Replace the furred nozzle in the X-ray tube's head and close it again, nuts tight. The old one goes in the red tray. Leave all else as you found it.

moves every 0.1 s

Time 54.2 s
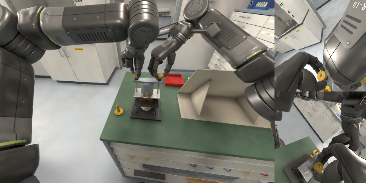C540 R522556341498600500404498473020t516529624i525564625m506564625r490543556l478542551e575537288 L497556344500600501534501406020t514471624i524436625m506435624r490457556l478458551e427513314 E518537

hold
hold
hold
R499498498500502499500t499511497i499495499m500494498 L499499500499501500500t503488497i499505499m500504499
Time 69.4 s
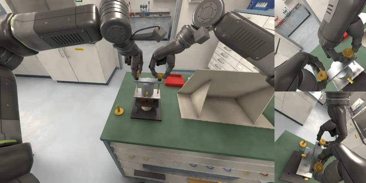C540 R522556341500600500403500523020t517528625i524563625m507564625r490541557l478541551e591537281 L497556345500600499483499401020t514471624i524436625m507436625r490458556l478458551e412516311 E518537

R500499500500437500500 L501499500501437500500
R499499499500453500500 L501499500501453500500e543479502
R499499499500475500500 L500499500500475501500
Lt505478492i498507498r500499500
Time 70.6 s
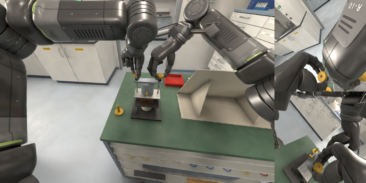C540 R522557341500600500402500481024t517526625i524565625m506565625r490543556l478542551e577538288 L497556345500600500526500404025t514475624i524435625m507435625r490457556l478458551e426508311 E518537

R500499499500536499500t500499500i500503500m500503500 L500500498499536500500t500501500i500497500m500497500
R500499498500550499500t499496500i499505500m500505500r500498502l500499502e545497480 L500499498500550500500t500502499m500497500e458524497
R500498497501557500500t498496499r500497504l500499503 L499499498500557500500
R500498497501558501500t498498499r500498506l501498505 L500498498500559500500
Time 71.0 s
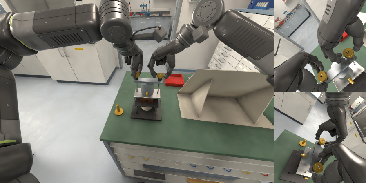C540 R522556341501600500410501544033t516522624i523570625m506570625r490540559l478541553e591537281 L497556344499600500463500407030t514477624i524432625m507431625r490457556l478458551e412516310 E518537

R500498498501558501500l500499503 L500498498500558500500i500499500m500498500r500502502l500501501e470532500
R500499499500556501500t499501500l501498504 L500499499500557499500i500498500r500501504l500500503
R500499499500556501500r500500502 L500499500500556499500t501500501l500501504
R500499499500556501500m501500500r500500502l501499503e484466495 L500499500499556499500r500501506l501502506
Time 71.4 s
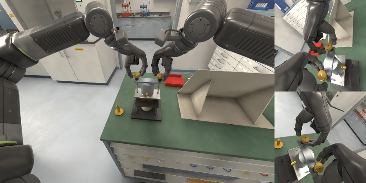C540 R522557341501600500455500589032t515523624i523570625m506570625r490540562l479539557e596527275 L497556345499600500414499449032t514477624i524431625m507430625r490459559l478459554e404528312 E518537

R500499499500557500500r500500502 L501499500500557500500
R501498499500558500500r500500502 L501499499500558500500r500501505e524514518
R501498499500560500500r500500502 L501499499500559500500r500500502l500500502
R501498499501557500500 L501498498500557499500r500500502
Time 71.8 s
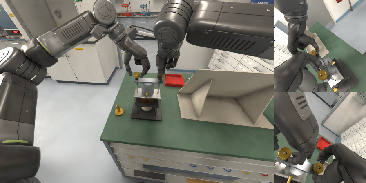C540 R522556341500600500529500596032t515523624i523570625m507570625r490540565l479539559e583515276 L497556345499600500402499522032t515477625i524430625m507430625r490460565l478461558e412534318 E518537

R500499498501538500500 L502499498500539499500
R500499498500517500500
Ll501500500
hold
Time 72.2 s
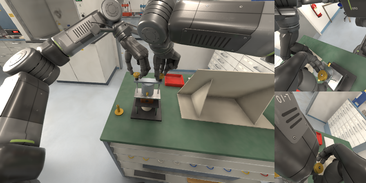C540 R522556341500600500560500580032t515523624i523570625m507570625r490540566l479539559e575513278 L498556344500600500416500554032t515477625i524430625m507430625r490460566l479461559e420536321 E518537

L500499498
hold
hold
L500499499
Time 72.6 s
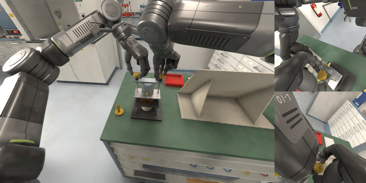C540 R522556341500600500559500580032t515523624i523570625m507570625r490540566l479539559e574513278 L497556345500600500415500553032t515477625i524430625m507430625r490460566l479461559e420536321 E518537

hold
R501499498
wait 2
Rt500502500i500497500m500497500 Lt500497500i500501500m500503500
Rt500505500i500495500m500495500 Lt500494500i500504500m500505500
Rm500495500
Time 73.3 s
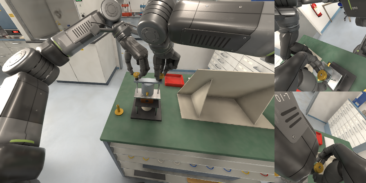C540 R522556341500600500559500580028t515525624i523568625m507568625r490540566l479539559e575513278 L497556345500600500415500553028t515475625i524431625m507432625r490460566l479461559e420536321 E518537

Rt500504500i500495500m500495500 Lt500495500i500504500m500502500
Rt500499500i500495500m499500500 Lt500495500i500498500m500499500
Ri500495500 Lt500496499i500501500m500502499
Rt500507498i500498499m500496498 Lt501490497i499505499m500506498r500500498l500500498
Rt501513497i499495498m500493498r500500497l500501498 Lt501487496i499509498m499509497r500500497
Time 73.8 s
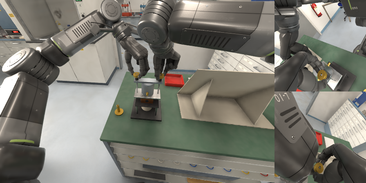C540 R522556341500600500559500580023t515527624i524564626m506565625r490540566l479539559e574513278 L497556345500600500415500553022t515470624i524433625m507433625r490460565l479461558e419536321 E518537

R500499498500496500500t501510498i499496498m500494498l501500497e502498498 L501499498500497500500t501490497i499507498m499507498r500500497l501500497
R501499498500477500500t501511498i499495498m500494498r500500497l501500497e520503494 L501499498500477501500t501489497m500507498r500500497e480495492
R501499498500455500500i499494498r500500497l501500498 L500499499501455501500m500506498r500500497l501499498
R501498498500442501500r500500497l500500498 L500498498501442500500r500500497l500500498
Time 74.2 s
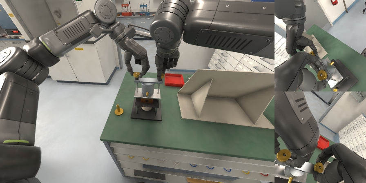C540 R522556341501600500535500594021t516528624i523564625m506565625r490540562l479539556e581514276 L497556344499600500404499528022t515470624i524433625m506434625r490460562l479460556e413534318 E518537

R501499499500440501500t500513497m500493498r500500497l500500498e543528493 L501499498501440499500t501487496i499507498m500507497r500500497l500500498e468484478
R501499499500441501500t500514496i499492498m499492497r500500497l500500498 L501499499500441499500t502485495i499508498m500508497l500500498
R501499499501442500500t500516495i499492498m499492497l500501498 L501498499500442499500t502483495r500499497l500499498
R501499499501443501500r500501498l500501498 L501498499500443499500l500499498
